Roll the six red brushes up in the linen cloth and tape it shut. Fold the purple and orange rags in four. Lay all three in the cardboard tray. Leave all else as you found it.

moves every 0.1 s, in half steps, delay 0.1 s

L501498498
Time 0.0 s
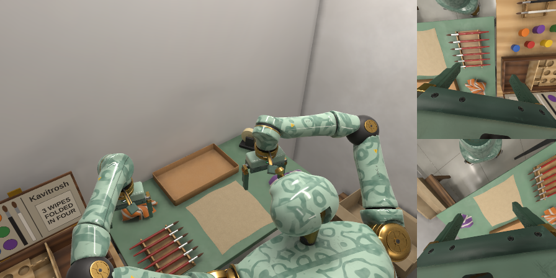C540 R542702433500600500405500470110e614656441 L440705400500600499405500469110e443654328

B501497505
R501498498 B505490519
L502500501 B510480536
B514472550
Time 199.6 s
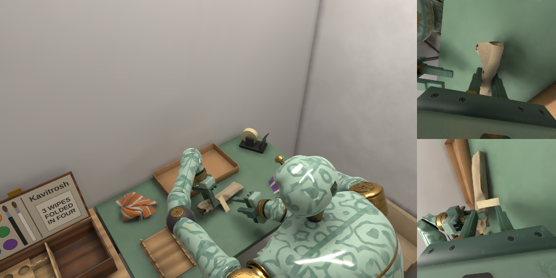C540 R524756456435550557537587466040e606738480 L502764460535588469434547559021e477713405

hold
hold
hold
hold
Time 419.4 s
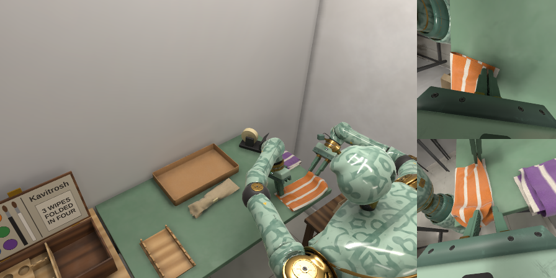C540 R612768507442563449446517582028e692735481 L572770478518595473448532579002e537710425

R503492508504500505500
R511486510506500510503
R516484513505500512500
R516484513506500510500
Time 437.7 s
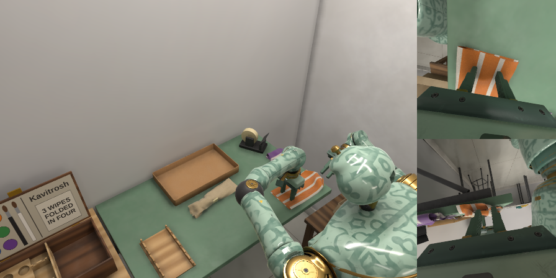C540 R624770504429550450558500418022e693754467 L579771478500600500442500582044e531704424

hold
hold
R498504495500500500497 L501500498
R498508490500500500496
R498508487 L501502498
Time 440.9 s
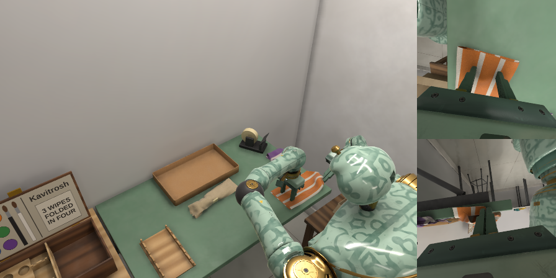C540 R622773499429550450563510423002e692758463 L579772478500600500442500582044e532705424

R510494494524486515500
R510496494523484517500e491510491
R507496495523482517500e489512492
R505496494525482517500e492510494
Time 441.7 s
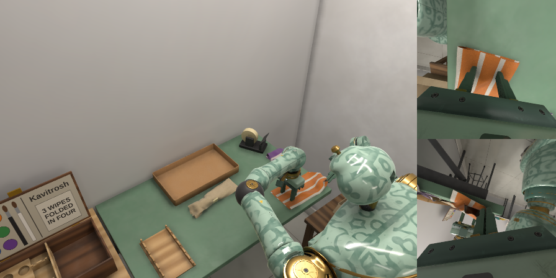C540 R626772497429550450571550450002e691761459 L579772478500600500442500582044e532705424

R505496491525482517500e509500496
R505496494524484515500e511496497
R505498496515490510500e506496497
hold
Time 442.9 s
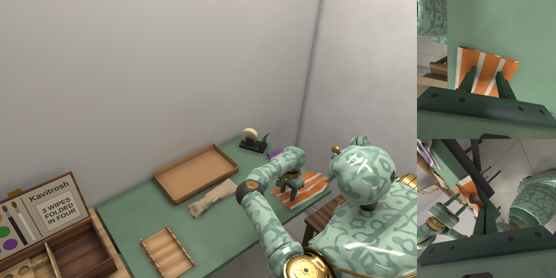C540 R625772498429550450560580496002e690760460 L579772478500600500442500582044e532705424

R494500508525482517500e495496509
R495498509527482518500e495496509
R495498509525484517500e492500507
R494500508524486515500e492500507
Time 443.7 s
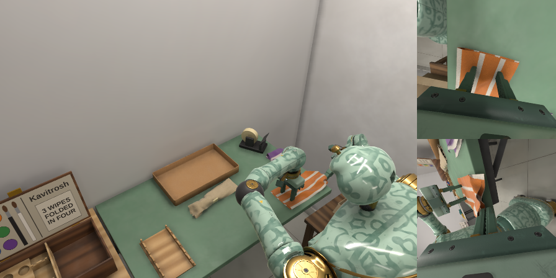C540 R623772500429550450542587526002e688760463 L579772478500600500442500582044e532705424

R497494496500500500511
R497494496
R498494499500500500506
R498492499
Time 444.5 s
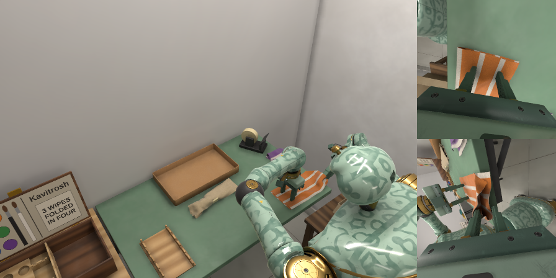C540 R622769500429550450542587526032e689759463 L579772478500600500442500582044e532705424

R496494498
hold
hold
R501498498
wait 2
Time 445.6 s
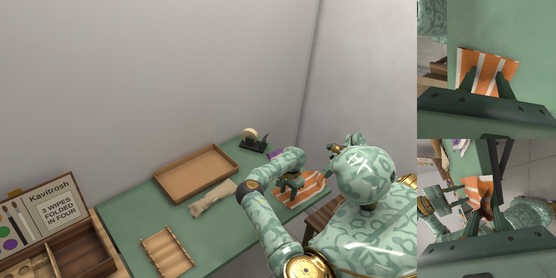C540 R620770500429550450541587528032e686760463 L579772478500600500442500582044e532705424

R496514498
R499510493
R503504490
R506502488
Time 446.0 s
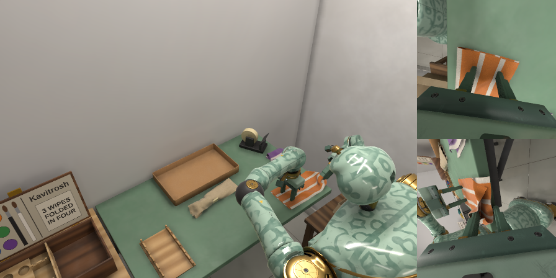C540 R619773499429550450541587529032e686762462 L579772478500600500442500582044e532705424

R509500487
R509500487
R509500487
R509498487
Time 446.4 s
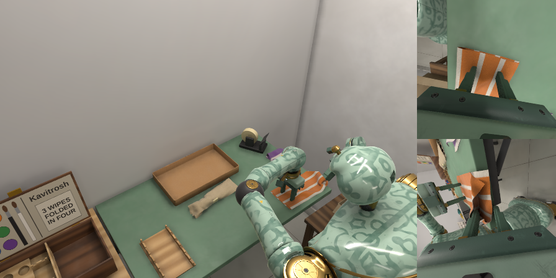C540 R621773496429550450541587529032e688762459 L579772478500600500442500582044e532705424

R509498487
R509500487
R506498488
R505498491
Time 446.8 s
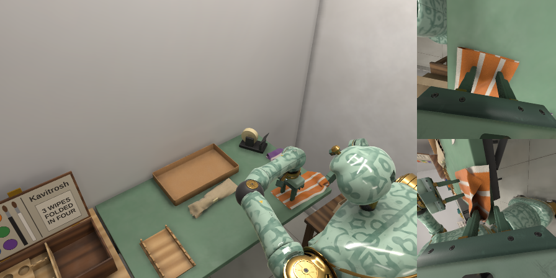C540 R623773494429550450541587529032e690763457 L579772478500600500442500582044e532705424

hold
hold
R500500500
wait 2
R497498505
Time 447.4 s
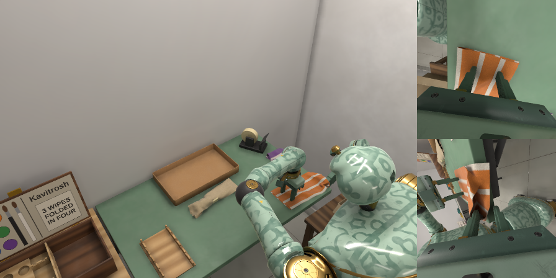C540 R623773493429550450541587529032e691763457 L579772478500600500442500582044e532705424

R495496513
R494496515
R494498515
R494496515
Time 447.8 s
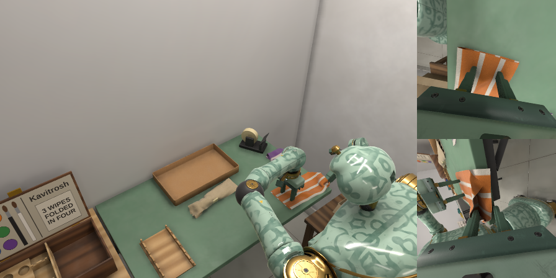C540 R622773496429550450540587529032e689762460 L579772478500600500442500582044e532705424

R497496514
R501494516
R506494519
R510492519
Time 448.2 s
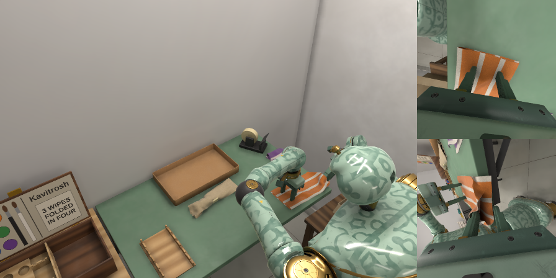C540 R622772500429550450540587529032e688760463 L579772478500600500442500582044e532705424

R513490518
R512490520
R512490520
R511494517
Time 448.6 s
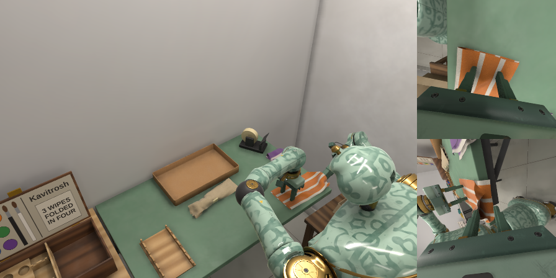C540 R625770504429550450541587529032e689756466 L579772478500600500442500582044e532705424

R507498517500500500514
R502508514
R496518512500500500524
R494524511
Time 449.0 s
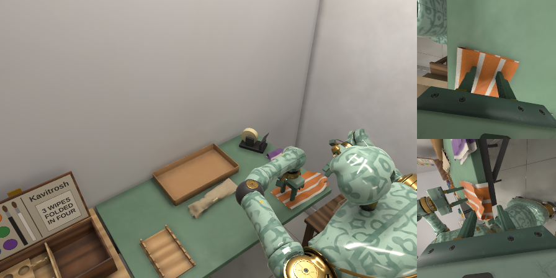C540 R626771508429550449540587529057e688755469 L579772478500600500442500582044e532705424

R493524510
R495514506
hold
L501500498
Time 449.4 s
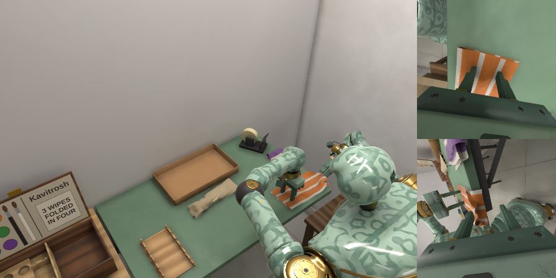C540 R624775509429549449540587529058e685756469 L579772478500600500442500582044e532705424

hold
R499498497500500500517
R494494490
R488490480500500500515
R484488478
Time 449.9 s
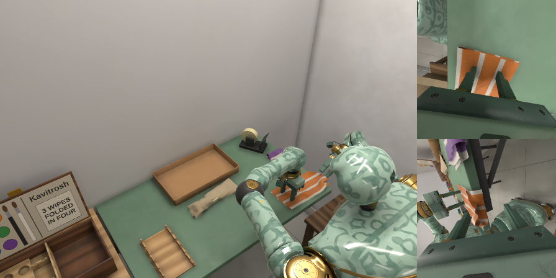C540 R624775508429550449540587529084e686757468 L579772478500600500442500582044e532705424

R482490479
R481494481
R480496483
R481498485
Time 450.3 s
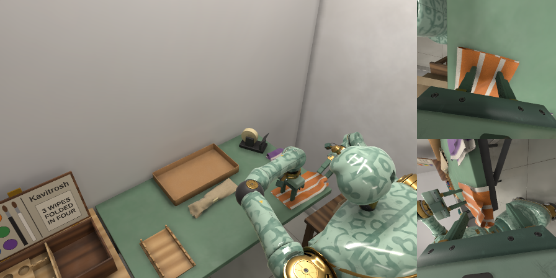C540 R619773504429550450541587529084e685759466 L579772478500600500442500582044e532705424

R481500485
R480500483
R482498484
R489498490
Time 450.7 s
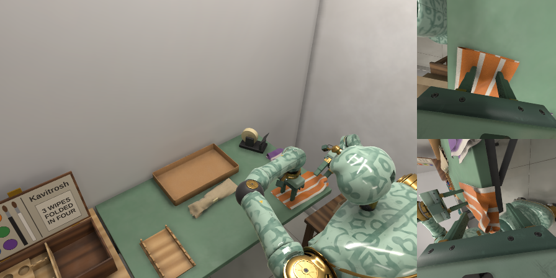C540 R615773500429550449540587529084e683761464 L579772478500600500442500582044e532705424

hold
hold
R507500504500500500468
R511502508500500500460
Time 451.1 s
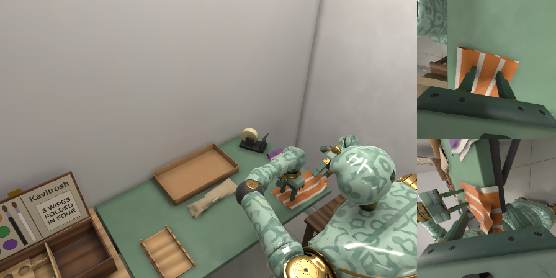C540 R614773500429550449540587529082e683761464 L579772478500600500442500582044e532705424

R513498509502500501467
R511494508502500501472
R511492506
R507490504
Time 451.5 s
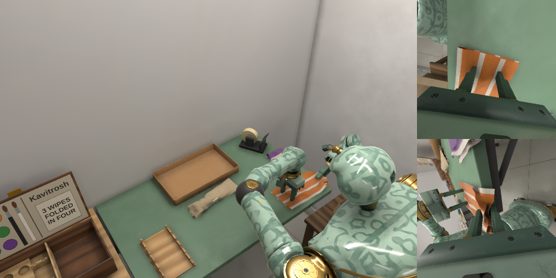C540 R617773502429550450540587529016e685760465 L579772478500600500442500582044e532705424

hold
hold
R501498498500500500494
hold
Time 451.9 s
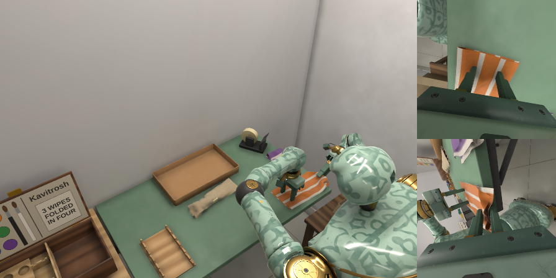C540 R618772502429550450540587529010e685759466 L579772478500600500442500582044e532705424

hold
R500498500500500500497
hold
R500498500500500500505
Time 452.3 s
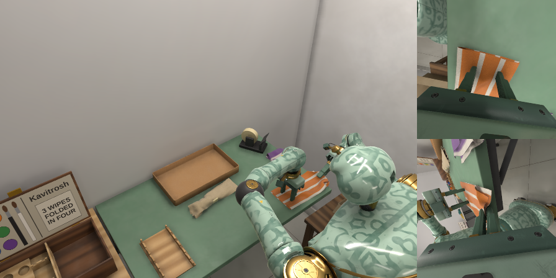C540 R618771502429550450540587529004e685759466 L579772478500600500442500582044e532705424

R500498500500500500495
R501498498500500500497
R501498498
R500498500500500500504
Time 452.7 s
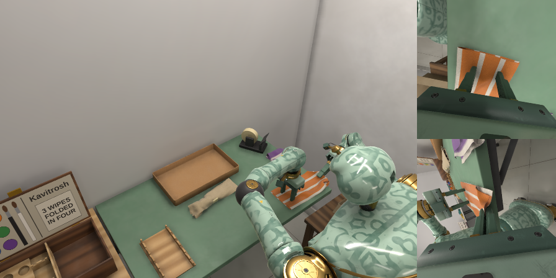C540 R618771502429550450540587529003e685759466 L579772478500600500442500582044e532705424

R500498500500500500495
hold
R501500498
hold
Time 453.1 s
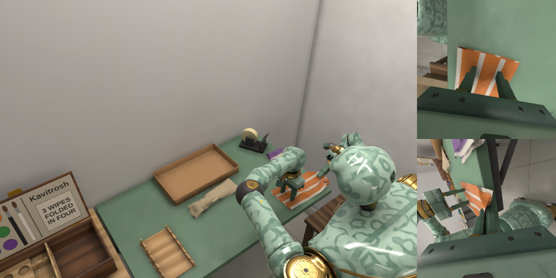C540 R618771502429550450540587529003e685759466 L579772478500600500442500582044e532705424

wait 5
R498498504
R495498506
R494496508
R494496508
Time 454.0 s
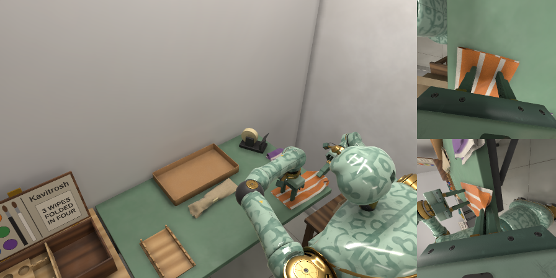C540 R617771503429549450540587529003e684759467 L579772478500600500442500582044e532705424

R494496508
R495496506 L500498500
R494494503502500496500 L499480497
R496490500504500493500e494500503 L496460495
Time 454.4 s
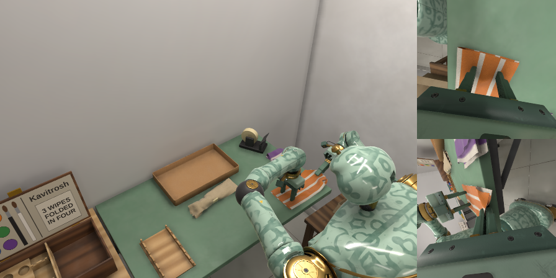C540 R616771505429550450540587529003e683758469 L579771478500600500442500582044e531704424

R497486496505500494500e496498503 L490450493
R496486495505500494500 L483452489500500500497
R494484495506500492500 L464454479
R490480493508500489500 L442458468
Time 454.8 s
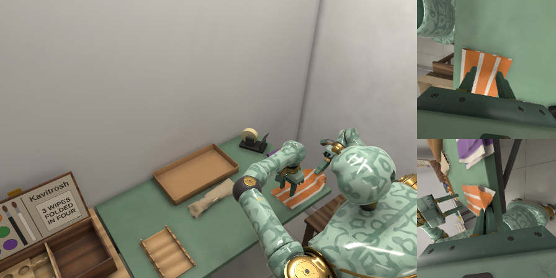C540 R615768505432555452545583532003e683757469 L576761476500600500442500582041e526697421

R489478492508500489500 L432458462
R490478493508500489500 L430460461500500500495
R492478494508500489500 L430460461
R490478493508500489500 L428462460
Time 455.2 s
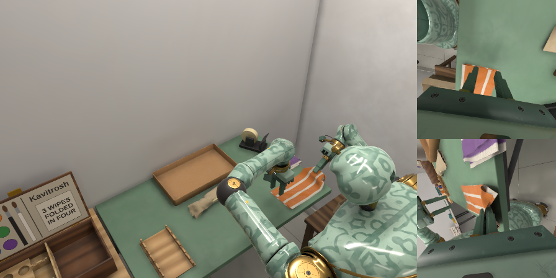C540 R612764504438564456552577538003e684754472 L561752468500600501442499581036e511691412

R489478490510500485500 L426472461
R488478489512500481500 L423480462498500499496
R484478487512500481500 L421484461
R483478489514500482500 L421484461
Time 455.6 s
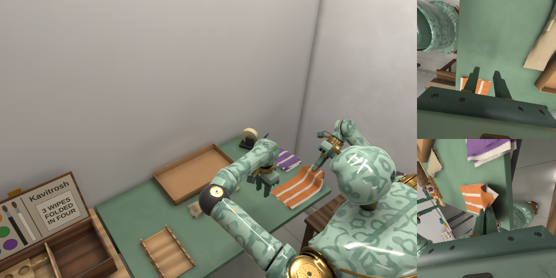C540 R610759502446575461561566543003e684749477 L545747460501600501442500581032e499688400

R486478488514500482500 L421484461499500502500
R486478488513500480500 L421486461
R481480485514500478500 L426490461
R477482483517500477500 L431494464
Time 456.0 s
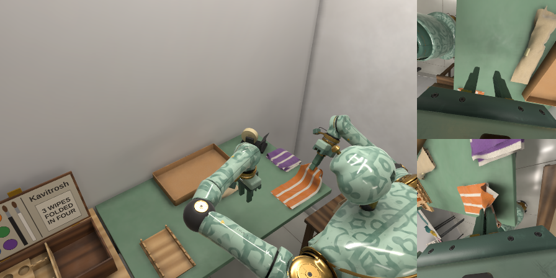C540 R606754499458585470570552550003e681741483 L528744451500600501442500581032e490688386

R475484483517500475500 L433494465
R476486481517500475500 L433494465
R474486480517500475500 L432496467
R474486480517500475500 L438498468
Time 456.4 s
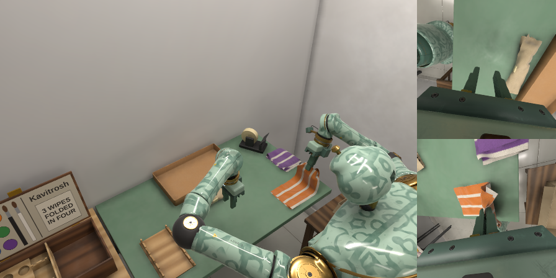C540 R600751495475595482577531555003e674732490 L513742444501600500442500581032e485690375

R473492482518500473500 L454498476
R473498482518500473500e449440528 L473498486
R473502482519500472500e449434525 L489498494
R474504480521500473500e441436519
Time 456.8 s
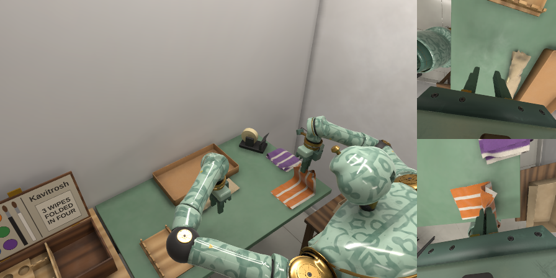C540 R594750492495600496581507558003e663719496 L504742440501600500442500581032e483691370

R474506480521500473500e435438511
R474506480519500472500e429436506
R476508481518500473500e428440501
R477512483517500475500e429446494
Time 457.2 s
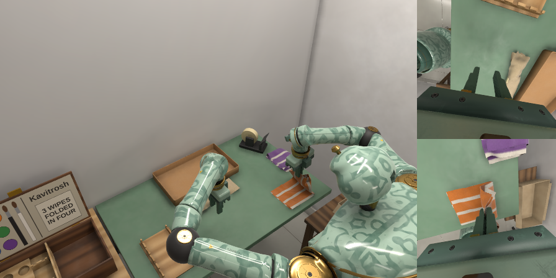C540 R589752487516598511580481557003e648706497 L504742440500600500442500581032e483691370

R479514484517502477500e430452488
R481514485516500479500e431464484
R481516485516500479500e433470481
R481518485516500479500e432470476
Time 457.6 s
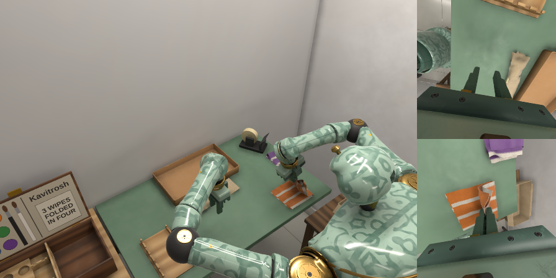C540 R584755484533592523575460553003e632697494 L504742440500600500442500581032e483691370

R481518485515500481500e432478471
R483518484515500481500
R484518487513500484500
R485516490509500487500
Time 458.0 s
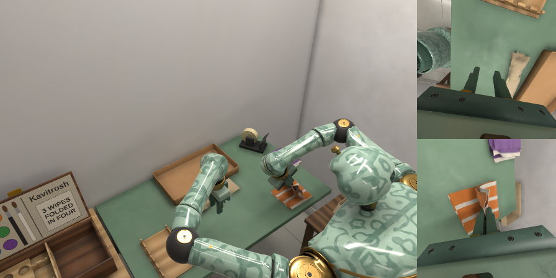C540 R580759481546582533567443547003e618694487 L504742440500600500442500581032e483691370

R488518489507500490500e459496474
R489518490507500490500e462494473
R489516490507498490500
R488518489507498490500
